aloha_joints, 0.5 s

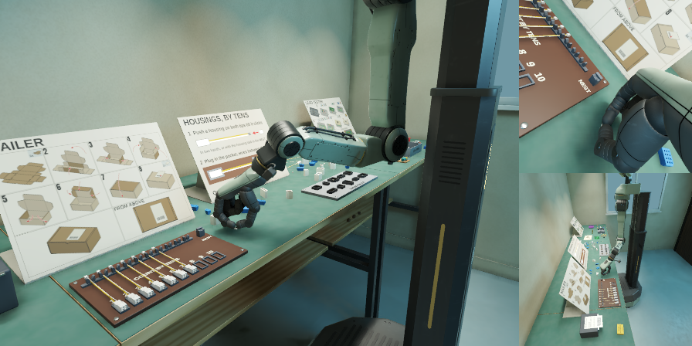R joints -66 -10 113 -27 -78 47, 317 340 794, 0 0 -100, 95 32 0, 0, tips 22 46 129, 25 65 131, 8 54 76, -14 52 68. Torso joints 674. Base. Camera -208 944 1157, 57 -78 -26, -81 -59 -2
[-1.149, -0.167, 1.974, -0.468, -1.360, 0.816, 0.00, 0.022, 0.046, 0.129, 0.025, 0.065, 0.131, 0.008, 0.054, 0.076, -0.014, 0.052, 0.068, 0.674, 0.000, 0.000, 0.000]

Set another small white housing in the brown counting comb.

[-1.151, -0.173, 1.936, -0.474, -1.321, 0.839, 0.00, 0.023, 0.051, 0.125, 0.026, 0.059, 0.128, 0.008, 0.054, 0.076, -0.014, 0.052, 0.068, 0.674, 0.000, 0.000, -0.001]
